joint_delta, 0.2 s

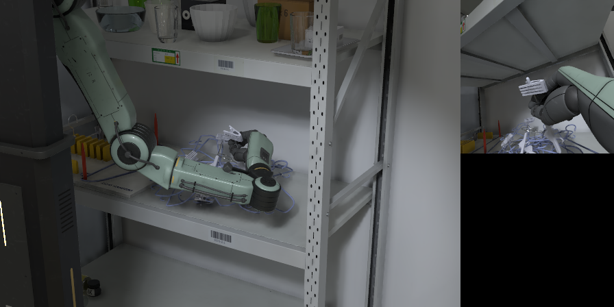R joints 70 17 60 98 -106 -56, 432 -274 224, 49 83 -26, 71 -21 68, 0, tips 19 54 147, 30 62 150, 7 61 149, -14 52 67. Torso joints 714. Base. Camera -1274 -1101 901, 84 41 -35, 44 -90 -1

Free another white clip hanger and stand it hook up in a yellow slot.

R509527405576495466500t502510496i499493497m500495497r500500500 B500500500
